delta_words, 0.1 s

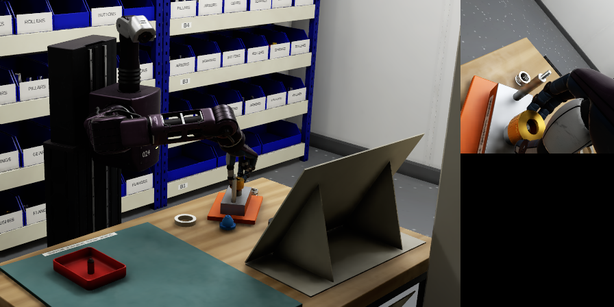R 46 673 1837, 0 100 0, 55 0 83, 29, tips 12 16 104, 20 57 105, 5 58 106, -9 35 47, -18 34 43. Base. Camera 759, 1 31 95, 100 -4 0

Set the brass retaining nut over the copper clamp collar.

R down 6 away 1 close 15t500517496i500492498m500490496r500501499l500501500 B500500500
